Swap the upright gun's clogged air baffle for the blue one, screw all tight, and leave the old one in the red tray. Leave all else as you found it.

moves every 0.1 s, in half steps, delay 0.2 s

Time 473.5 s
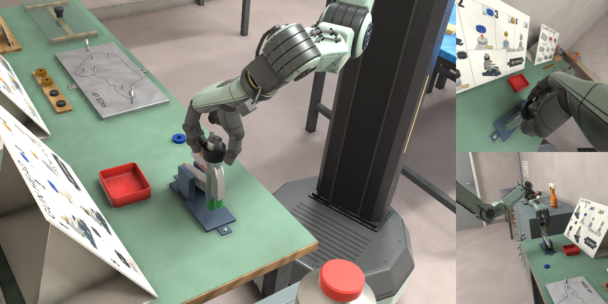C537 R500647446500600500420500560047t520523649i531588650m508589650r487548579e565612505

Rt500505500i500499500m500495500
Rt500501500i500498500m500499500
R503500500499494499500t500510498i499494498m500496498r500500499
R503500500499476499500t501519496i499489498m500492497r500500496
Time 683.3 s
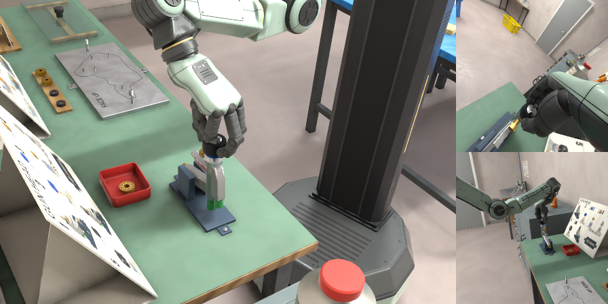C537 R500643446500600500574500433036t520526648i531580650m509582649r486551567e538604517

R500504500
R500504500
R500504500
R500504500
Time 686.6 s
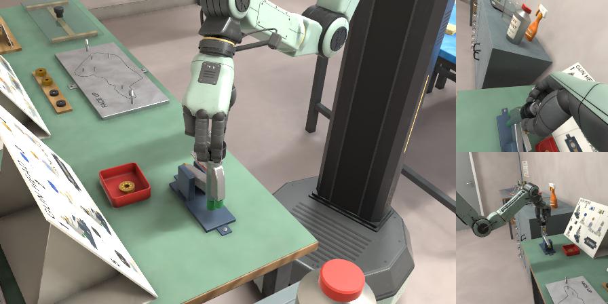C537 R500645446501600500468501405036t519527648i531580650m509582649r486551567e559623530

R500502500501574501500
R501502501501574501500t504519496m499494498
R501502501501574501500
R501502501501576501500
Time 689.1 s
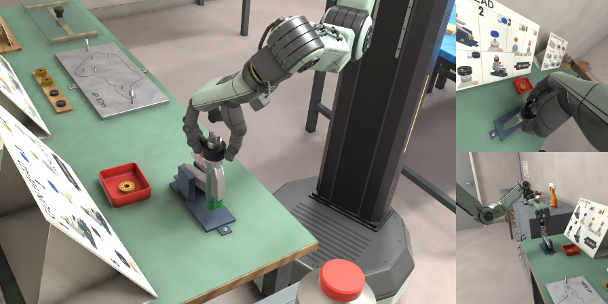C537 R500646446500600500409500541042t520524649i531585650m508586650r486551567e567615508

R499500501497420500500i500502500m500501500r500499507
R499500501497422500500r500499506
R499500501499424501500r500499505
R499500501499426499500i500499500
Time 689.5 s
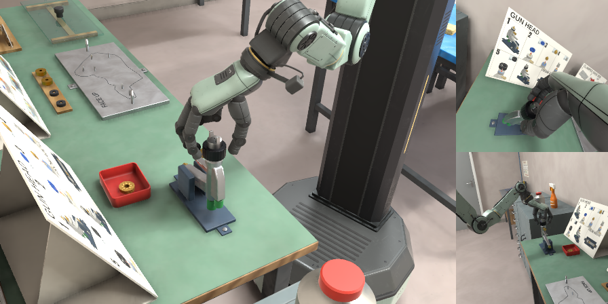C537 R500646446500600501402500481049t520522649i531591650m508591650r487549576e570623521

R499500501499426499500
R499500501497426500500
R499500501499426499500
R497500500499426499500
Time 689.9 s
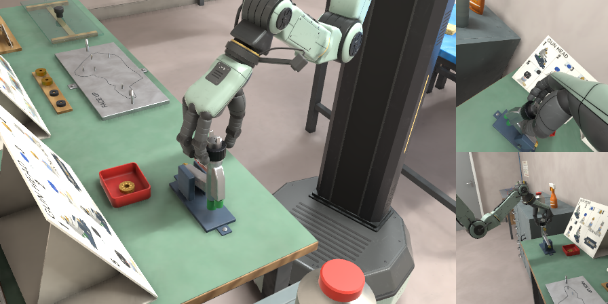C537 R500646446499600501429500430049t520522649i531590650m508590650r487549579e568626529

R497500500499426499500
R499500501500426497500
R499500501500424497500
R497500500500420497500
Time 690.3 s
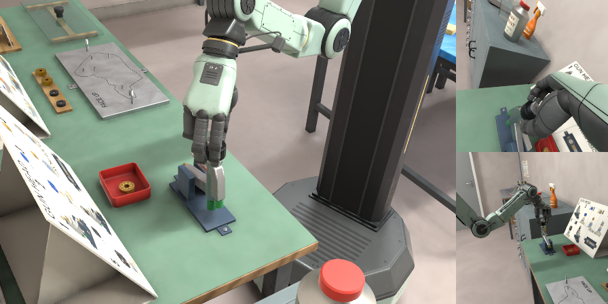C537 R500646446499600500478500402049t520522649i531590650m508590650r487549579e561624531

R497498500500418497500
R497498500500418497500
R499498501500420497500
R500498500500422497500
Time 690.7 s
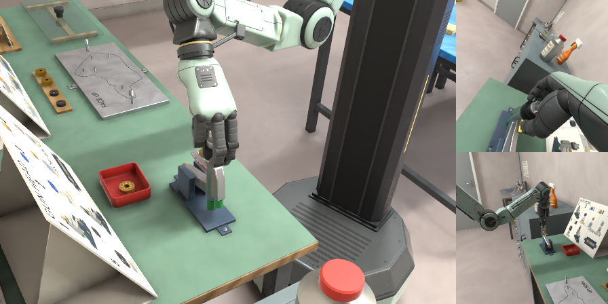C537 R500646446499600500539500408049t520522649i531590650m508590650r487549579e548616525

R500498500501428499500
R500498500501440499500
R500498500501454499500
R500496500500476500500
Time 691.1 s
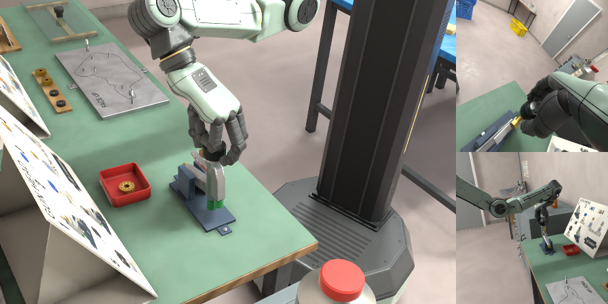C537 R500646446500600500583500444049t520522649i531590650m508590650r487549579e537602515

hold
hold
hold
Rt499502500i500498500m500498500
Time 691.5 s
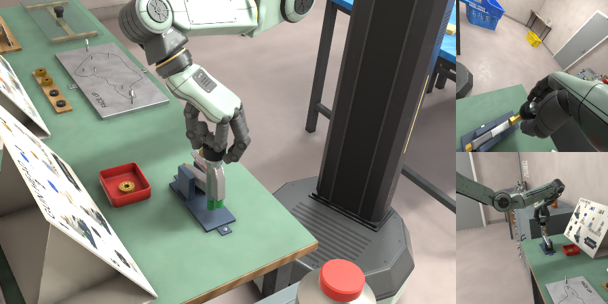C537 R500646446500600499591500458049t520522649i531590650m508590650r487549579e534595511

R500502500t499505500i500495500m500495500
Ri500495500
R500500500t500504500i500495500m500495500
Rt500499500i500495500m500495500
R500500500500504500500i499500500m500495500
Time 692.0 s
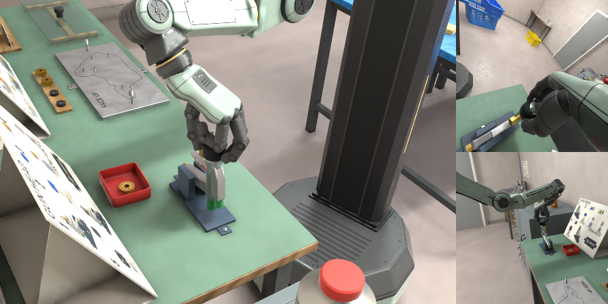C537 R500646446500600500590500457041t519526649i531585650m508586650r487549579e534595511

R500500500500520500500t501505499i499498499m500499499
R499500501500538500500t501513498i499495499m500497499r500500498
R499500501500556500500t502520496i499491498m500494498r500500496
R501500501500568500500t502519496i499490498m500493498
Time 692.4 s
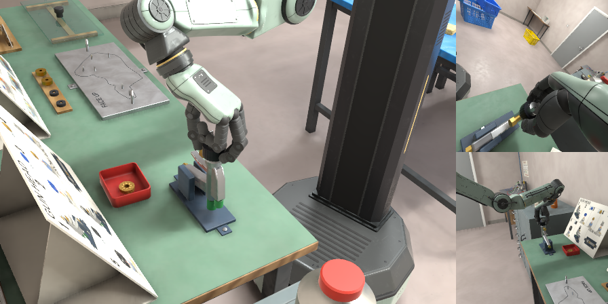C537 R500646446500600500587500451039t519525649i530584650m508583650r487549579e535597512

R501500501500576500500t502519496i499489498m500491497r500500497
R501500499500580500500r500500497
R501500499500582500500t503519496r500500497
R501500501499582501500r500501497
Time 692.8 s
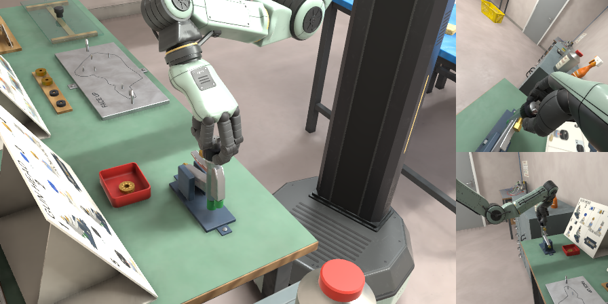C537 R499646446500600500553500415036t518528648i531583650m508583650r487549575e543611522

R503500500499580501500r500501497
R501500499501578501500
R501500499501576501500t504519495r500501497
R501500499501574501500
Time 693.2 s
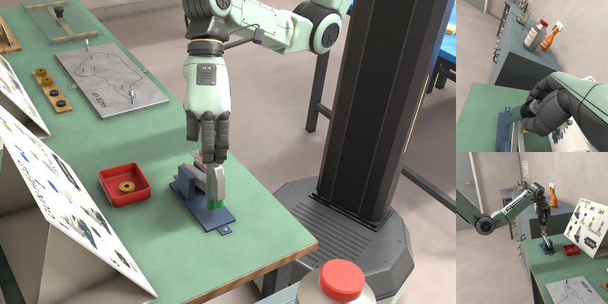C537 R500646446501600500493500400036t518528649i531583650m508582650r487549571e556622530

R501500499501572501500
R501500499501574501500r500501499
R501500499501574501500
R503500497501574501500
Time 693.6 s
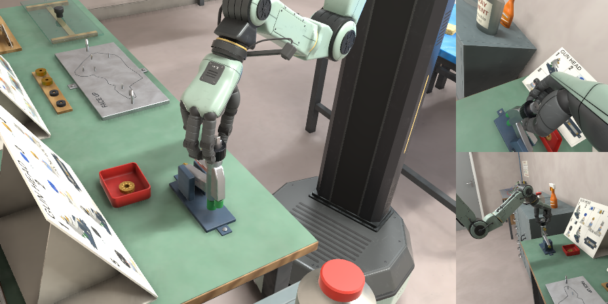C537 R500646446501600500440500420036t518528648i531583650m508582649r486550568e565626531

R503500497501574501500
R502500496503576500500
R502500496503576500500
R502500496503578500500
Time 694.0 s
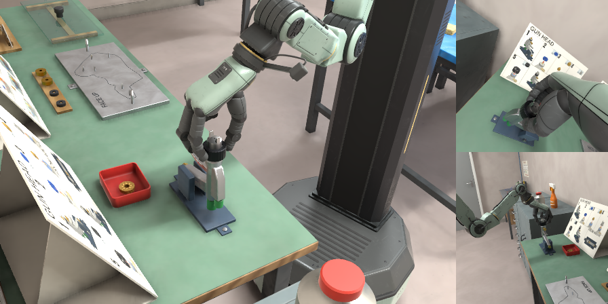C537 R500646446500600499406500466036t518528648i531583650m508582649r486551568e570626526

R502500496503582500500t505519496
R500500497503580500500
R500500497504570499500
R500500497504550499500
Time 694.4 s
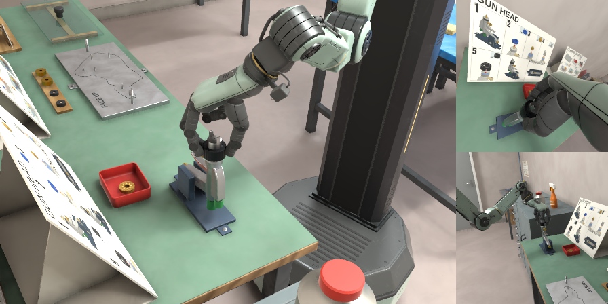C537 R500646446500600498404500526036t518528648i531583650m508582649r486551568e569619514

hold
R500498497501504499500
hold
hold
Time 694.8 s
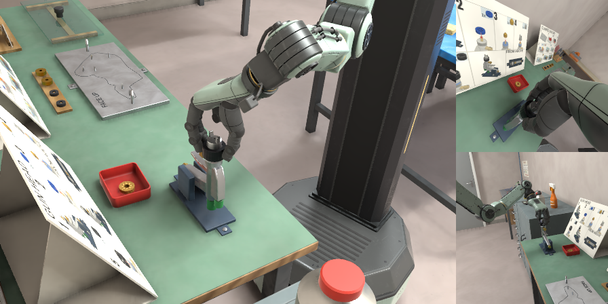C537 R500646446499600500420500560036t518528648i531583650m508582649r486551568e565612505

Rt503511498i499494499m500496499
R500500497t500501500i500499500m500499500
Rt500499500i500501500m500501500
R500500497501494499500
R500500497501474499500t501500500i500501500m500501500
R500500500500452500500t501499500i500501500m500501500
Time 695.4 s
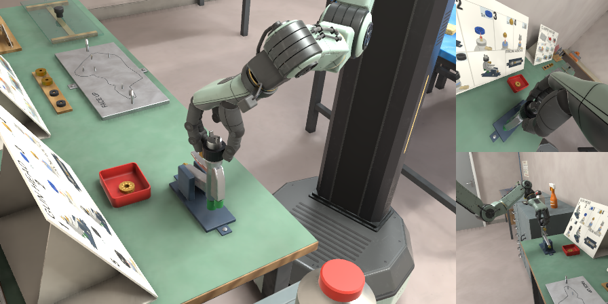C537 R500646446499600500420500560038t518526649i531584650m508583650r486551568e565612505

R500500500500432500500t500496500i500505500m500504500
R501500501500420500500t500495500i500505500m500505500r500498505
R501500501500418500500t500497500r500497508
R499502501500422500500t501500500r500497508
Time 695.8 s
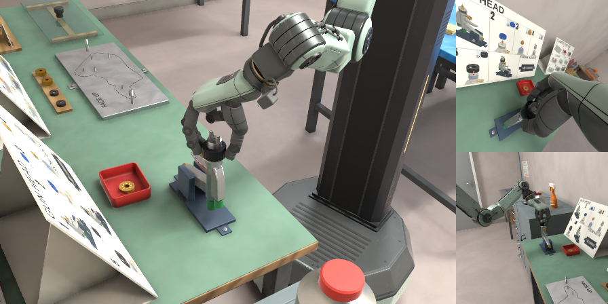C537 R500646446500600500405500530043t519525649i531586650m508586650r486551568e568618512

R499502501499424499500r500499506
R500502500499424499500r500500504
R500500500497424500500
R499500501497426500500
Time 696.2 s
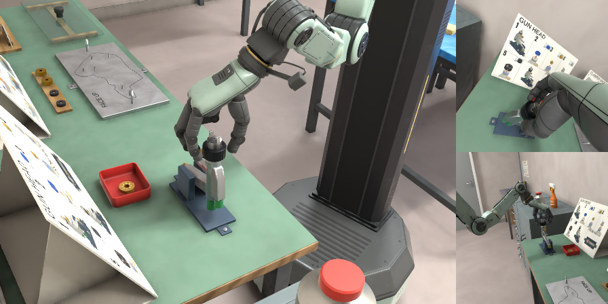C537 R500646446500600501405500470049t519522649i531590650m508590650r487548577e570625524

R500502503499426499500r500500501
R499502501499426499500
R497500500499426499500
R497500500500426497500
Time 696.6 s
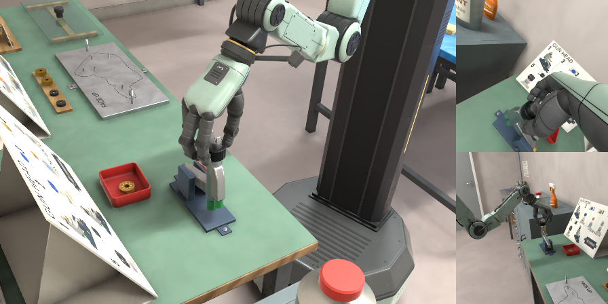C537 R500646446499600500437500422049t520523649i531590650m508590650r487548579e566626531

R500500500500424497500
R500500500500422497500
R499500501500420497500
R497500500500418497500
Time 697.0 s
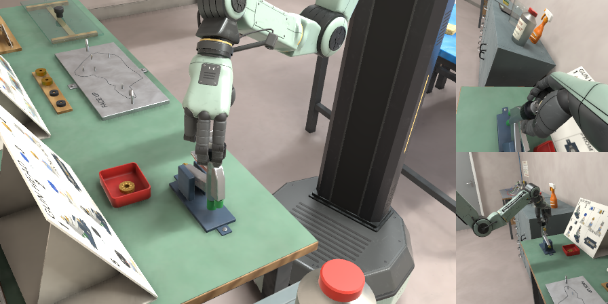C537 R500646446499600500490500401049t520523649i531590650m508590650r487548580e557622530

R499500501501416499500
R500498500501418499500
R500498500500424497500
R501498499500432497500
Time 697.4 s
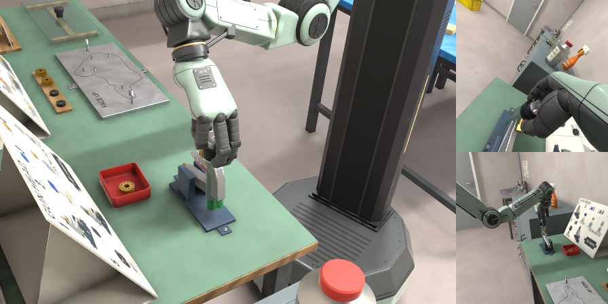C537 R500646446499600500550500414049t520523649i531590650m508590650r487548580e544612522

R500498500501442499500
R500498500500460500500
R500498500500482500500
hold
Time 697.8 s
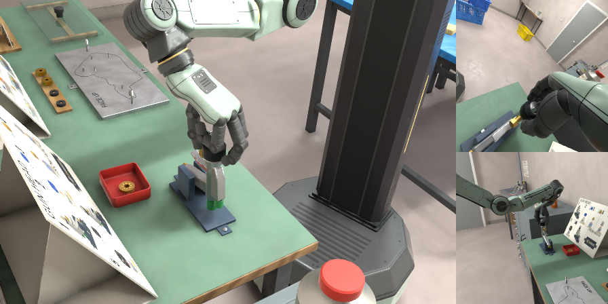C537 R500646446500600500587500451049t520523649i531590650m508590650r487548580e535597512

R501498501
hold
hold
Rt500503500i500495499m500497500
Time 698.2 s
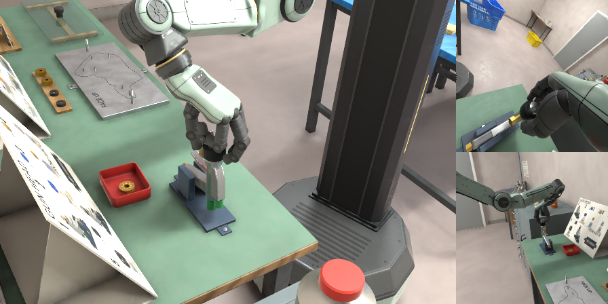C537 R500646446500600500591500458049t520523649i531590650m508590650r487548580e534595511

Rt500505500i500493499m500495500
R500500500500502500500m500495500
Rt500504500i500496500m500495500
Rt500499500i499501500m500495500
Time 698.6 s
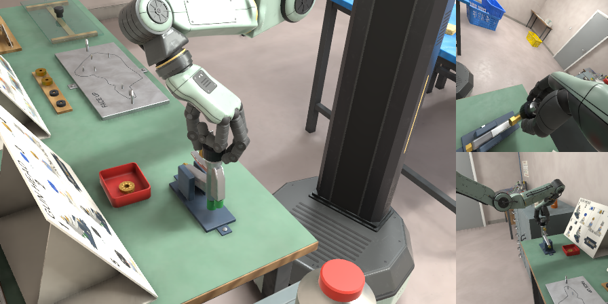C537 R500646446500600500591500458041t520526649i531585650m508586650r487548580e534595511

R500500500500504500500t500500499i499500500m500499500
R500500500500520500500t500508499i499497500m500497499r500500499
R499500501500538500500t501515498i499493499m500495498r500500496
R499500501500556500500t502512498i500494499
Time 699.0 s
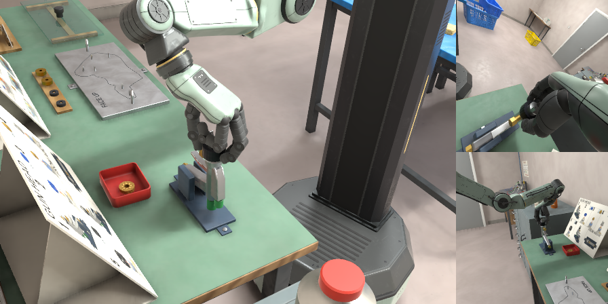C537 R500646446500600500589500454040t519525648i530585650m508584650r487548580e534596511

R500500500500568500500t502513497i499493498m500494497r500500496
R501502501500576500500t502515497i499492498m500493497r500500497
R501502501500580500500t503517496i499491498m499492497r500500497
R503500500499582501500t503518496r500501497
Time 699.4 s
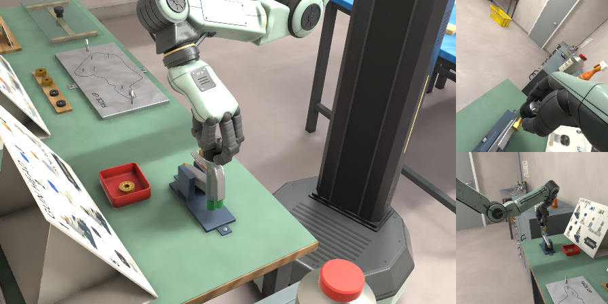C537 R499646446500600500560500420037t519528648i531584650m508583649r487548575e540607519

R503500500499582501500r500501497
R501500499500580500500r500501497
R501500499500578500500r500501497
R501500499500574503500
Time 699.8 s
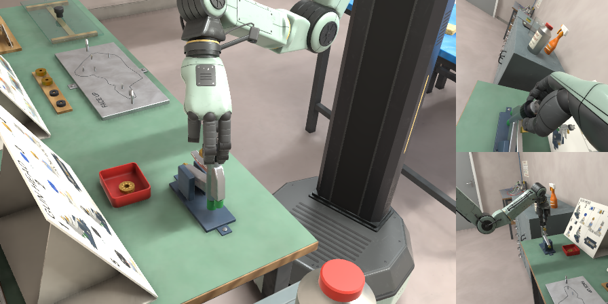C537 R500646446501600500501500400036t518528648i531584650m507583649r487549571e553620528

R501500499501574501500
R501500499501574501500t504518496r500502499
R503500497501574501500
R503500497501574501500
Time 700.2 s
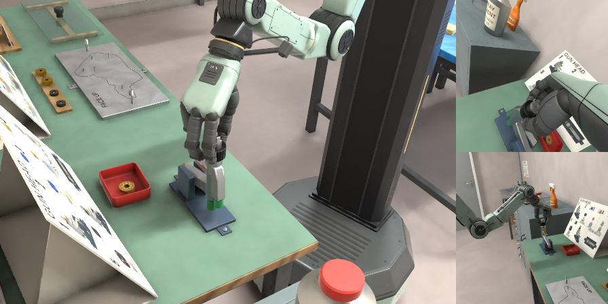C537 R500646446501600500445500416036t519528648i531584650m507582649r486550568e563626531

R502500496501574501500
R502500496501574501500
R502500496501576501500
R502500496503576500500
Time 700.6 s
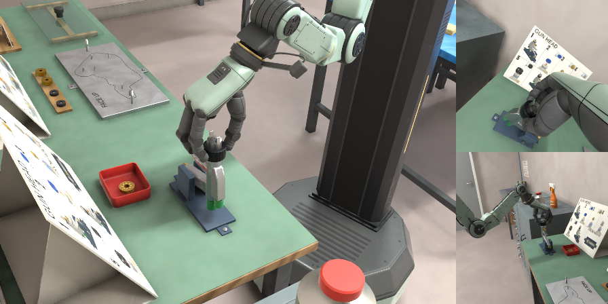C537 R500646446501600499409500460036t519528648i531584650m507582649r486552568e569626528

R502500496503578500500
R502500496503582500500
R499500496503580500500
R499500496504570499500
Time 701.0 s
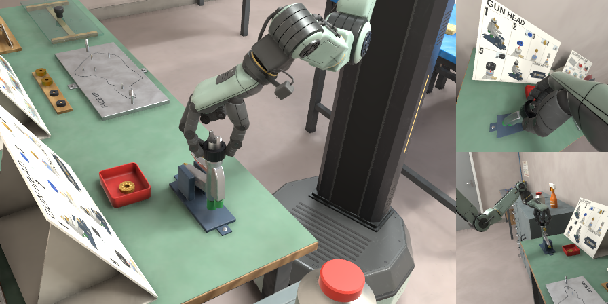C537 R500646446500600498402501518036t519528648i531584650m507582649r486552568e570622518

R500500497504550499500
R500500497503522500500
hold
R499500499501500499500
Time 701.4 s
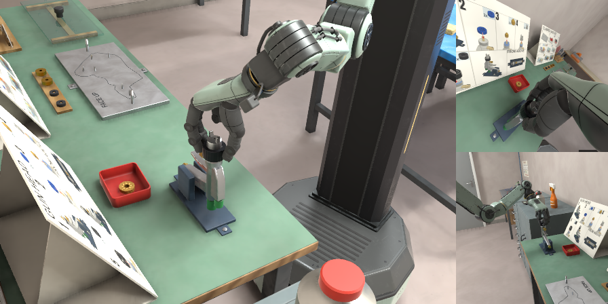C537 R500646446500600499420500560036t518528648i531584650m507582649r486552568e566612506

Rt505518496i498490498m501493498
hold
Rt503510498i499495499m500496499
Rt500501500i500499500m499499500
Rt500499500i501501500m499500500
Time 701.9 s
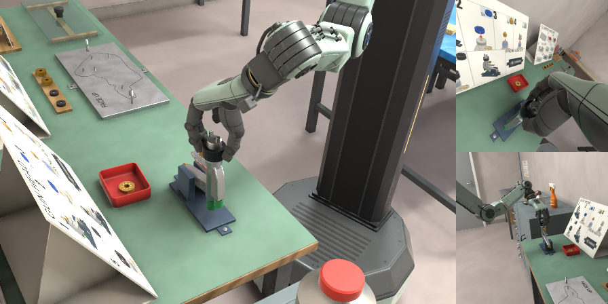C537 R500646446500600500420500560037t519527648i530584650m508583649r486552568e565612505

R500500497500498500500m500501500
R500500497500486500500t501500500i500501500
R501500499501464499500t501500500i500501500m500501500
R500500500501444499500t500496500i500504500m500504500
R500502500500428500500m500504499
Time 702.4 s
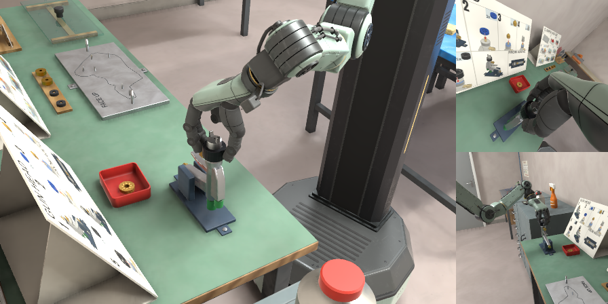C537 R500646446500600500415500553040t519526649i531585650m507585650r486552568e566612506

R500500503499420501500t500498500r500499501
R500500503499420501500m501502500r500498505
R499500501500422500500t501500500r500499506
R499502501499422499500r500499507
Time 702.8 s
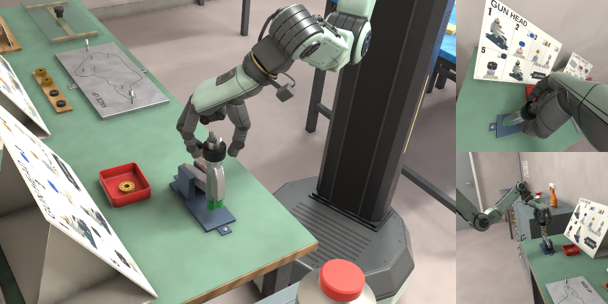C537 R500646446500600500400500501047t518523648i531589650m507589649r487551568e569621517

R500502500499424499500r500499506
R501500501499426499500r500498505
R499500501497426500500r500499503
R499500501497426500500
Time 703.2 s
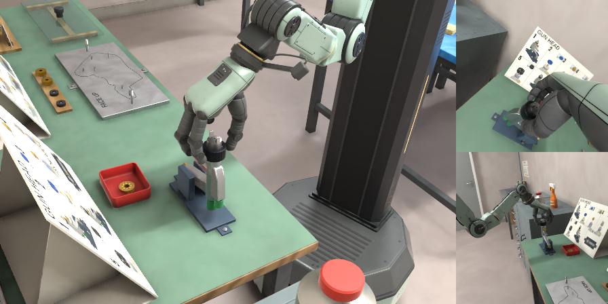C537 R500646446500600501417500444048t519523648i531589650m508589649r487549577e569626527

R499500501499426499500
R497500500500426497500
R499502501500424497500
R500500500499422499500
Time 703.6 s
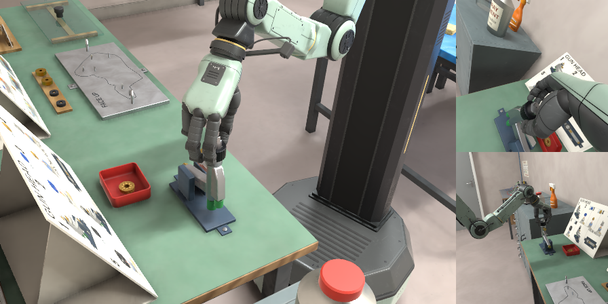C537 R500646446499600500460500408048t519523648i531589650m508590649r487548579e564626531

R499500499500420497500
R497500500500420497500
R499500501500418497500
R499498501500418497500
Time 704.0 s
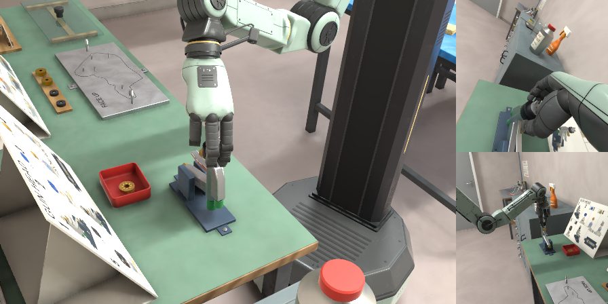C537 R500646446499600500519500402048t519523648i531589650m508590649r487548579e553619528

R500498500501420499500
R500498500501424499500
R501498499501436499500
R500496500501450499500
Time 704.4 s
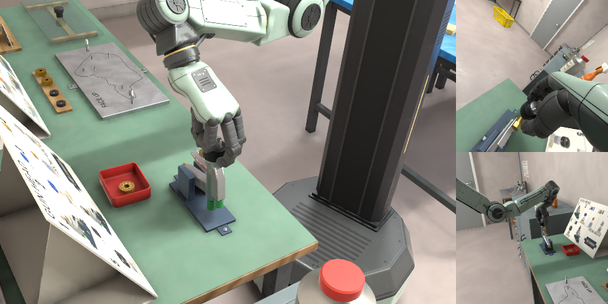C537 R500647446499600500573500432048t519523648i531589650m508590649r487548579e540607519

R500498500500470500500
R500498500500490500500
hold
hold
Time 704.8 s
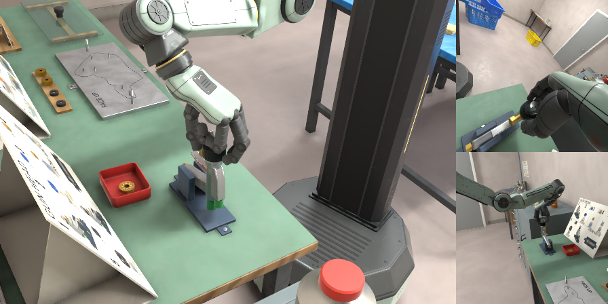C537 R500646446500600500591500458048t519523648i531589650m508590649r487548579e534595511

Rt500501500i500499500
Rt500504500i500495500m500496500
Rt500505500
R500500500500502500500t500504500i500495500m500496500
Rt500504500i500494500m500496500
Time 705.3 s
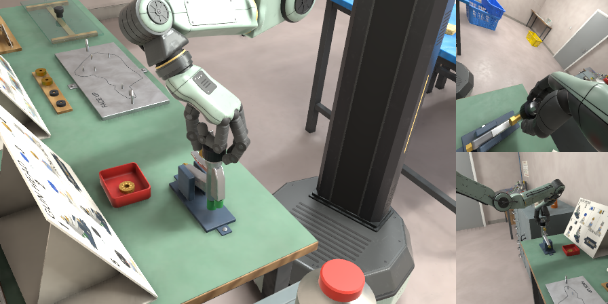C537 R500646446500600500591500458043t519525648i531586650m508587649r487548579e534595511

R501500501500504500500t500499500i499500500m500496500
R500500500500518500500m500496500
R500500500500538500500t501507499i499495499m500499500
R499500501500556500500t502515497i499491498m500496498r500500497
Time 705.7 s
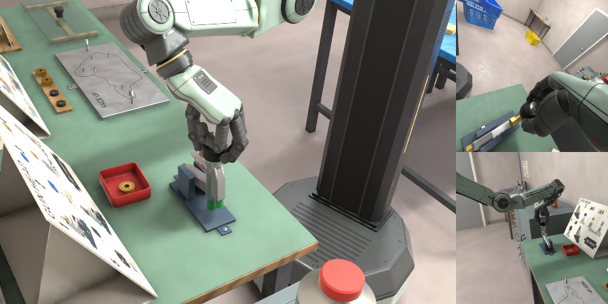C537 R500646446500600500589500454039t519525649i531584650m508583650r487548579e534596511

R500500503500568500500t502520496i499488498m500492497r500500496
R500500503500576500500i499489497
R501500501499580501500t503519496i499488497m500491497r500500497
R501500501499582501500r500500497
